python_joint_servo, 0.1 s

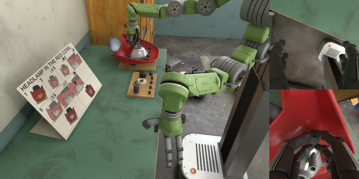R joints 20 47 19 21 147 105 -105, 641 -402 57, 0 0 -100, -62 -78 -1, 0, tips 19 -5 146, 18 5 147, -18 6 146, -18 -4 146. L joints 48 -17 79 49 56 -143 119, 362 506 126, 0 0 -100, 36 -93 0, 126, tips 18 74 147, 18 -74 147, -18 -74 147, -18 74 147. Torso joints 789. Base. Camera 386 979 730, 14 -78 -61, -99 -17 -2
right.servo_j([0.354, 0.822, 0.327, 0.369, 2.572, 1.831, -1.831])
right.gripper.move(0.000)
right.move_thumb(0.019, -0.005, 0.146)
right.move_index(0.018, 0.005, 0.147)
right.move_middle(-0.018, 0.006, 0.146)
right.move_ring(-0.018, -0.004, 0.146)
left.servo_j([0.836, -0.291, 1.371, 0.852, 0.984, -2.495, 2.080])
left.gripper.move(0.126)
left.move_thumb(0.018, 0.074, 0.147)
left.move_index(0.018, -0.074, 0.147)
left.move_middle(-0.018, -0.074, 0.147)
left.move_ring(-0.018, 0.074, 0.147)
torso.move(0.789)
base.move(0.000, 0.000, 0.000)

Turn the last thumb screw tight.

right.servo_j([0.353, 0.871, 0.236, 0.412, 2.569, 1.832, -1.359])
right.move_thumb(0.019, 0.030, 0.119)
right.move_index(0.018, -0.042, 0.104)
right.move_middle(-0.018, -0.040, 0.105)
right.move_ring(-0.018, 0.043, 0.103)
left.servo_j([0.835, -0.290, 1.370, 0.851, 0.983, -2.495, 2.081])
